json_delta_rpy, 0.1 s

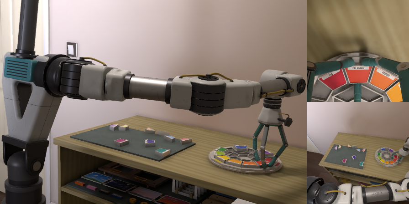R 536 -643 30, 0 0 -100, -53 85 0, 34, tips 0 -14 199, 13 7 199, -36 20 199. Base. Camera -776 -1072 494, 80 56 -19, 58 -81 4

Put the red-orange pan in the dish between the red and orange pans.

{"arm": {"grip": 0.26, "thumb": {"thumb_x": 0.0, "thumb_y": 1.0, "thumb_z": -1.0}, "index": {"index_x": -1.0, "index_y": -1.0, "index_z": -1.0}, "middle": {"middle_x": -3.0, "middle_y": 2.0, "middle_z": 0.0}}}
